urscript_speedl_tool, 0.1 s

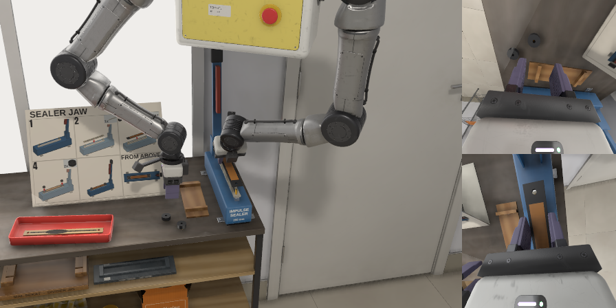R 9 845 1490, -13 82 57, 98 0 22, 33. L -154 880 1345, -5 100 -1, -21 0 98, 44. Base. Camera 979, 1 49 87, 100 -3 0

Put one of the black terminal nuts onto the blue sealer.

speedl(in_tool([-0.014, 0.002, 0.020, 0.02, 0.00, -0.03]), a=5) # right
rq_move(188) # right
speedl(in_tool([0.085, -0.032, 0.018, 0.01, -0.09, -0.67]), a=5) # left
rq_move(136) # left
set_base([0.000, 0.000, 0.00])
